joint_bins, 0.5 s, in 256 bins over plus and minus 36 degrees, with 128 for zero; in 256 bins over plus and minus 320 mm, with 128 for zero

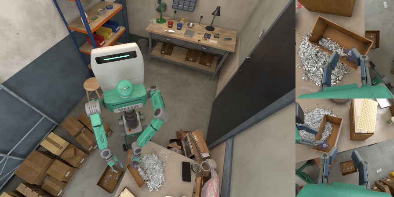R joints 146 -8 0 105 79 -19 89, 616 -184 205, 55 27 -79, 45 -90 0, 42. L joints 116 -3 49 81 97 38 56, 615 -48 114, 46 -19 -87, -46 -89 -4, 38. Torso joints 226. Base. Camera 796 12 1428, -53 15 -83, 26 96 0

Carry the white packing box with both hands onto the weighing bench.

120 130 133 124 136 137 122 91 142 108 111 133 114 143 223 84 128 128 128 128
